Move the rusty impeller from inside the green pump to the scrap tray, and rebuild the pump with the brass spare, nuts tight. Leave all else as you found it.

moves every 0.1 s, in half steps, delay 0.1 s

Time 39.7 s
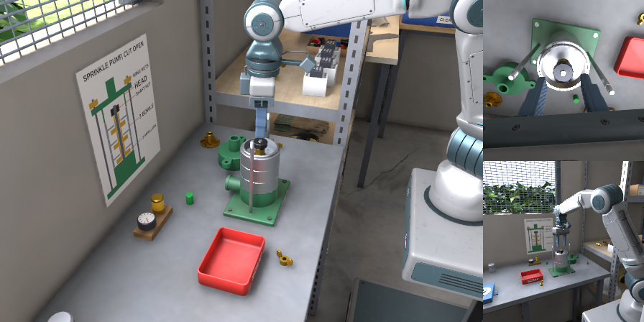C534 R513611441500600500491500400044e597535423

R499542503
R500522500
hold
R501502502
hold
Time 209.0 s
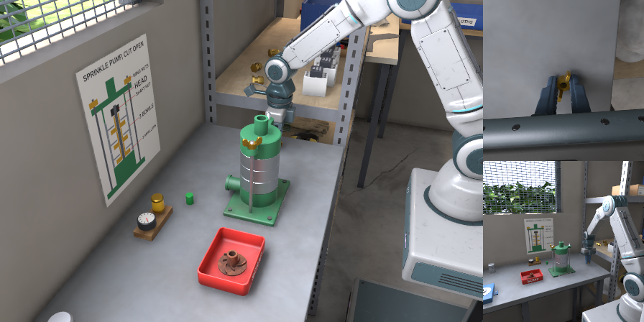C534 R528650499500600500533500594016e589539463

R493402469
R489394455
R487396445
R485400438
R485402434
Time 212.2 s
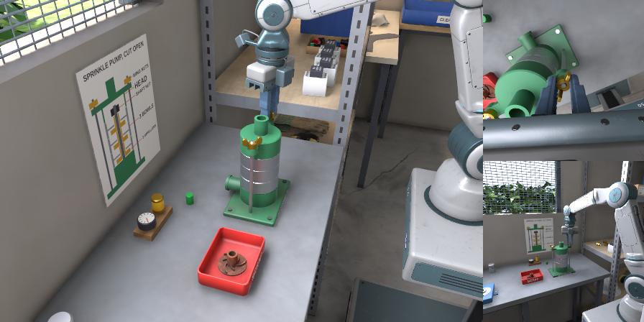C534 R518607456500600500579500561016e603530445

R500502500500612500525
R500502500500574500500
hold
hold
R501498502
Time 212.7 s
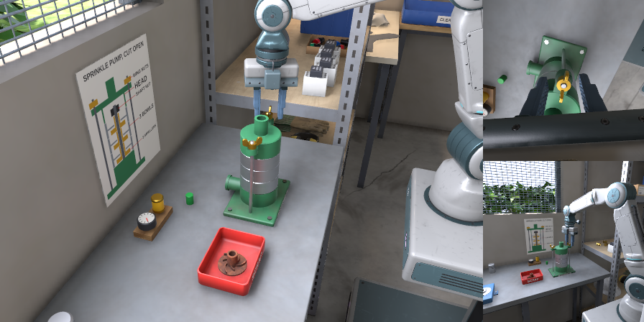C534 R518608456500600501600500502041e602530443

R507488507
R515476517
R525480529500494500500
R534490535500486500500
R539500521500482500500
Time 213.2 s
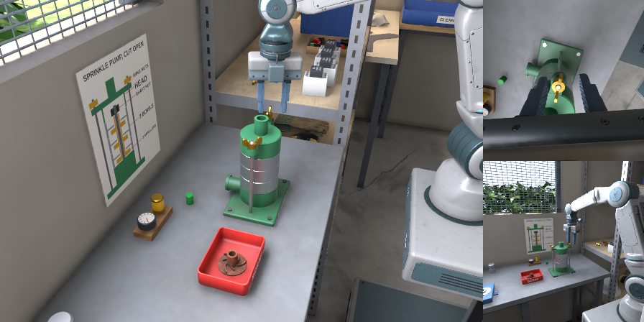C534 R521605460500600501600500505041e607529445

R540500496500480500500
R533500470500480500500
R518500453500480500500
R495500451499482498500
R477500460499482498500
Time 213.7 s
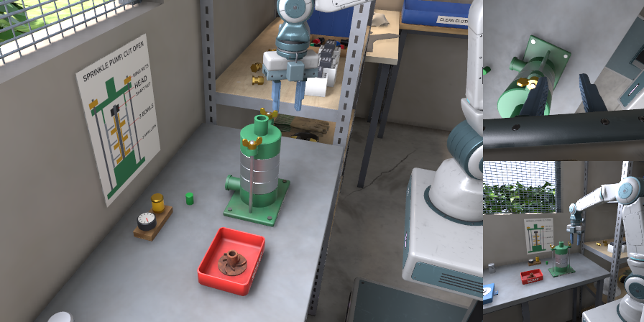C534 R528605456499600501598500522041e613527444

R462502484500480500500
R457502506500480500500
R459502528500480500500
R470502550500482500500
R491500557498482501500
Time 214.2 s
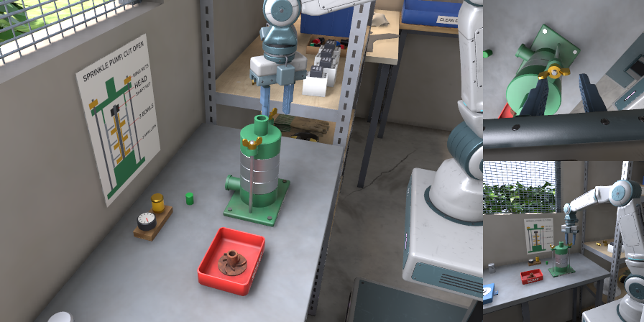C534 R520605456500600501593499538041e604530444

R513500551500482500500
R531500530500482500500
R540500511501482502500
R541500486500482500500
R534500464500482500500
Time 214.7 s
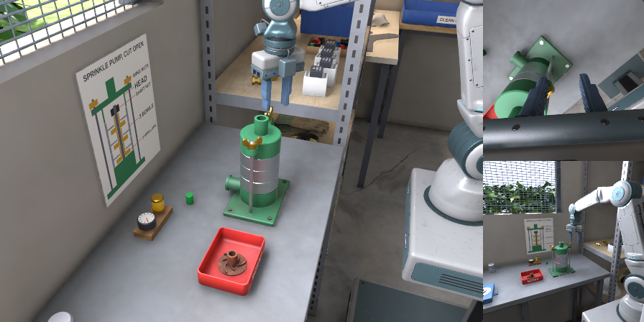C534 R524605464500600500585500552041e610528446

R514500454502480499500
R494500457500480500500
R472500470499480498500
R459502488499482498500
R451502509500480500500
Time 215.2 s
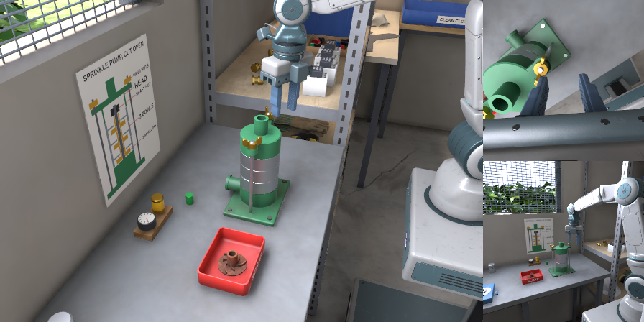C534 R524605456500600501576499565040e608528445

R452502532500480500500
R470500550498482501500
R491500550500482500500
R519500538501482502500
R534500524501482502500
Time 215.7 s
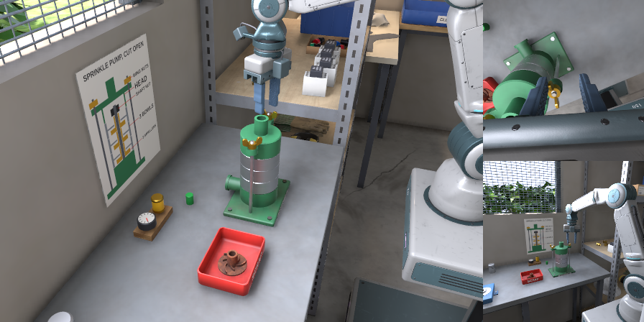C534 R517605464500600500563500577041e603530447

R545500505500482500500
R546500483500482500500
R532500464502482499500
R511498458502480499500
R484500463499480498500
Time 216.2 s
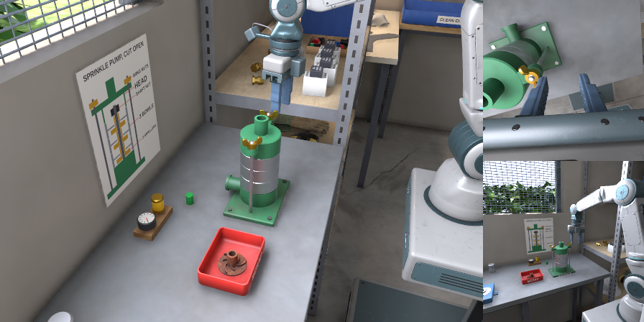C534 R526605462500600501551499586040e610528446

R464502473499480498500
R450502488500482500500
R446502503498482501500
R468500501498488501500
R498500489
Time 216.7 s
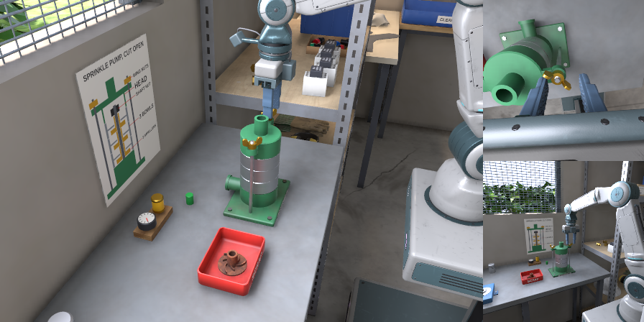C534 R517605458500600500536500593041e602531447

R514498484
hold
R498502501
hold
hold
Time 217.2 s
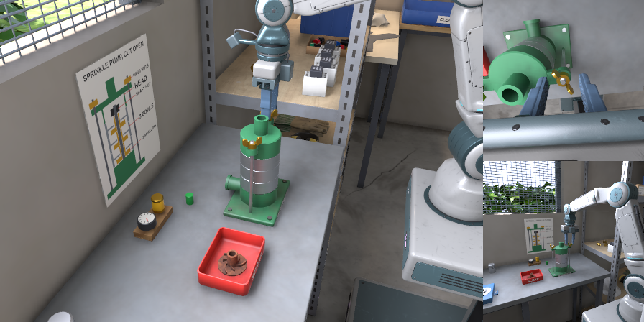C534 R518605456500600500535500594041e603530446

R500510500
R500520500
R500518500
hold
hold
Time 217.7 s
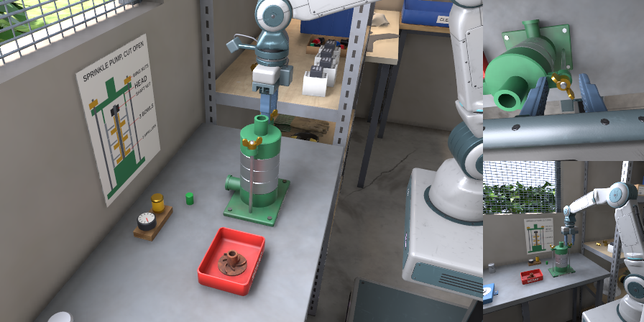C534 R518608456500600500535500594041e603530446

R500498500500500500460
hold
R500500500
hold
R501500502500506500500
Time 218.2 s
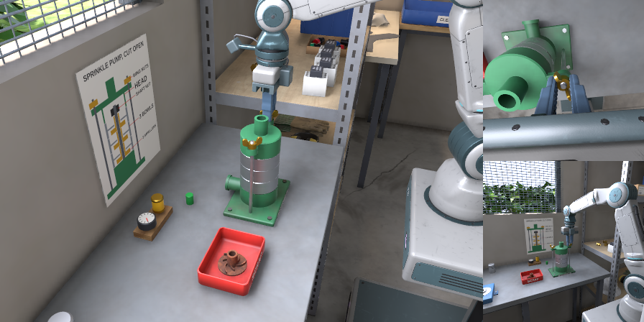C534 R518608456500600500535500594016e603530446

R500500500500538500500
R500500500500572500500
R500500500500592500500
R500500500500596500500
R500500500500596500500
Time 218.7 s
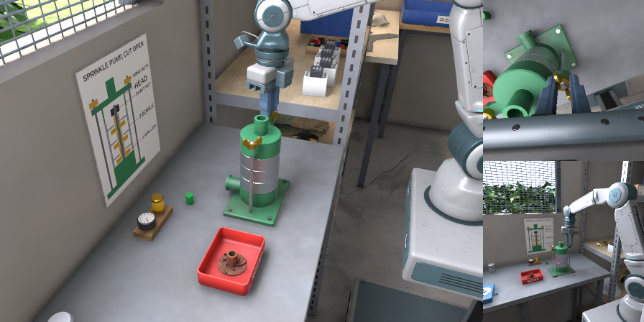C534 R518608456500600500575500566016e602530445

R500500500500596500500
R500500500500596500500
R500500500500594500500
R498500501501582502500
R498500501501566502500
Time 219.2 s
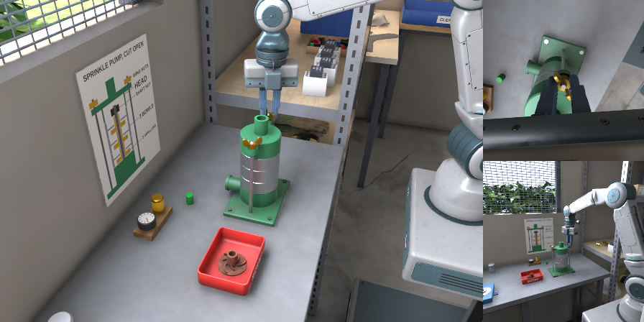C534 R518608456500600500600500490016e602530443

R498500501500540500500
R498500501500520500500
hold
hold
R498500501500548500500
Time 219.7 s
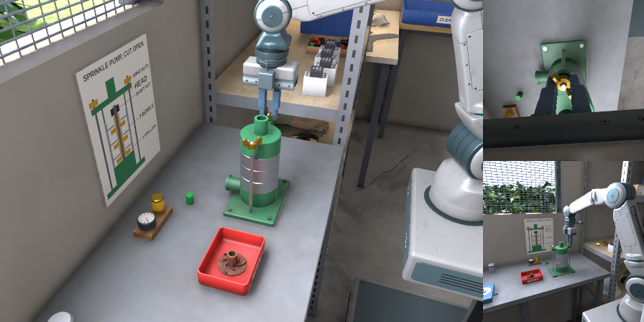C534 R518608456500600501595500468016e602530442

R498500501501584502500
R498500501501572502500
hold
R498500501500512500500
hold
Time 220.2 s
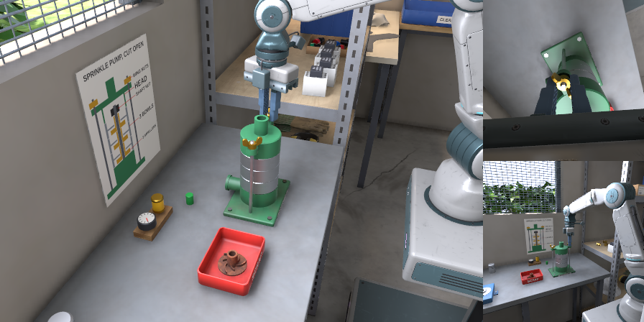C534 R518608456500600501576500435017e602530441

hold
R498500501500508500519
hold
hold
hold
R502496499
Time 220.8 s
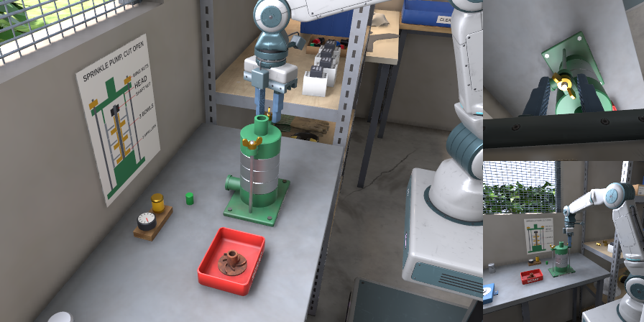C534 R518608456500600501574500433036e602530441

R502476499
R500452500500494500500
R500428496500460500500
R496416486500422500503
R491418470500400500500
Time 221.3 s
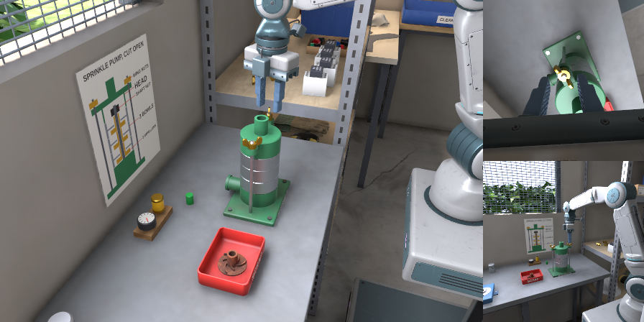C534 R517598456500600501584500446036e604530442

R485432457500394500500
R481456443500392500500
R478478434500392500500
R477502429499392498500
R476518430499392498500
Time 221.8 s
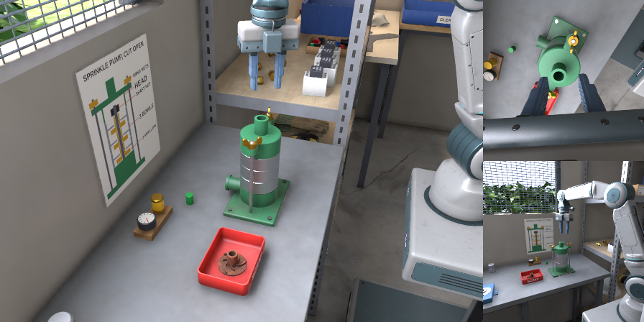C534 R513585442500600501593500536039e600531441

R477534432500392500500
R479548435500394500500
R484566448500406500500
R489580467500422500500
R495576484500452500500
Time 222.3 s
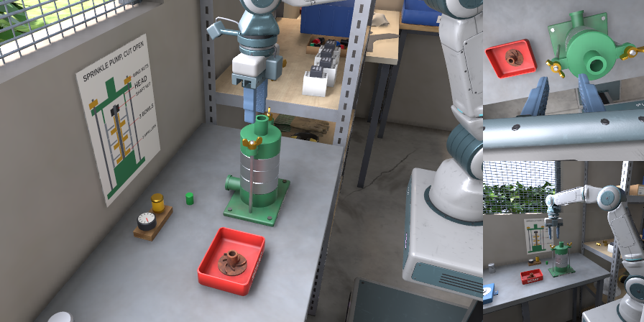C534 R508597427500600501531499595039e594534439

R499562494
R498534501
R501512502
R501500502
hold
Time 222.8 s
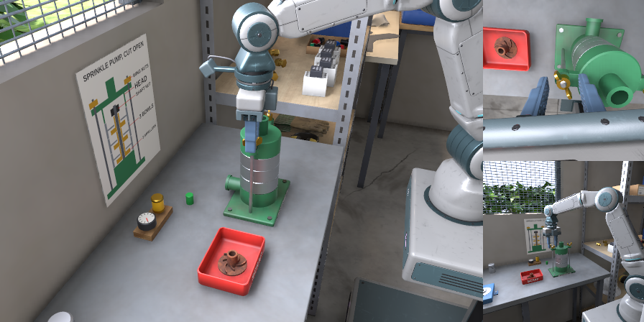C534 R508607426500600501517499599039e593534439

hold
R500502500
R502504499
hold
R500502500
hold
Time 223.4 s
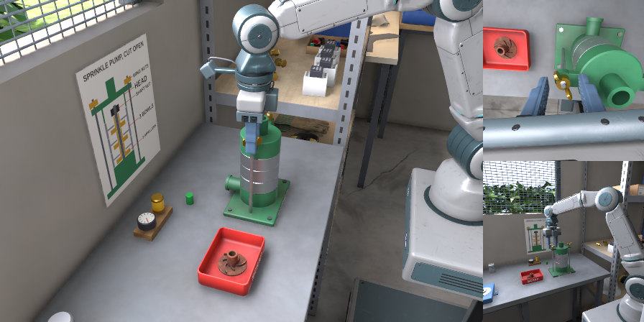C534 R508608426500600501517499599039e593535439

R500500500500500500461
hold
hold
hold
R500500500498522501500
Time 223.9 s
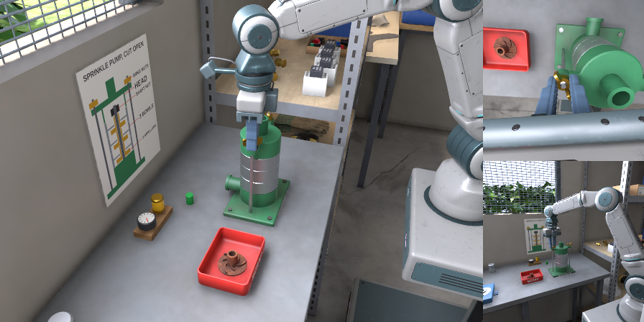C534 R508608426500600501517499599016e593535439

R500500500498564501500
R500500500500596500500
R500500500500608500500
R500500500500610500500
R501500502500612500500e504500476
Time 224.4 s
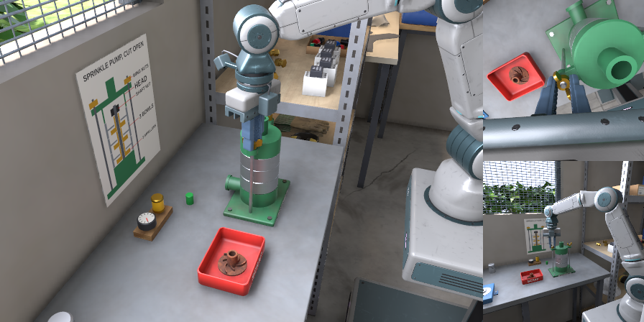C534 R508608426500600500579500562016e593534436

R501500502500612500500
R500500500500612500500
R502500499500602500500
R502500499500586500500
R502500499500560500500
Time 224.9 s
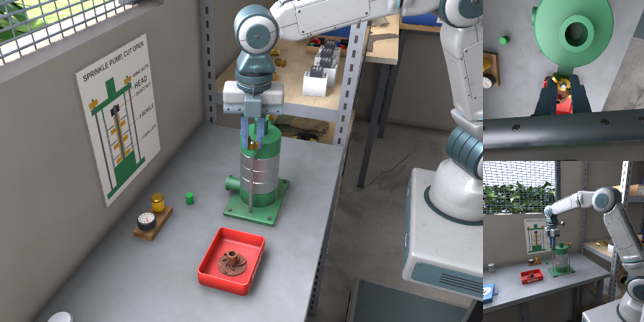C534 R507608426500600500598500481017e594535432

R502500499500532500500
hold
hold
R502500499500508500519
R502496499
R501476502
